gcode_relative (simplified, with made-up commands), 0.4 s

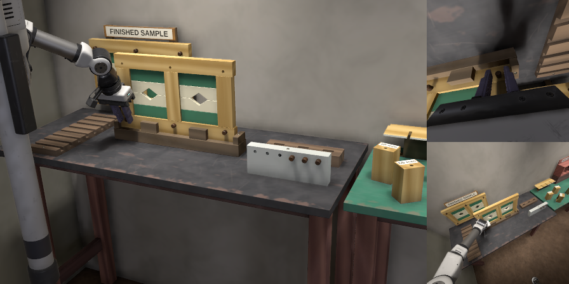R 794 115 76, 39 0 -92, -1 100 -1, 26. Base. Camera -528 -890 630, 82 43 -37, 45 -89 -4

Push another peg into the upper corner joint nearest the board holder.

G91 G1 X-27.2 Y-13.9 Z9.5
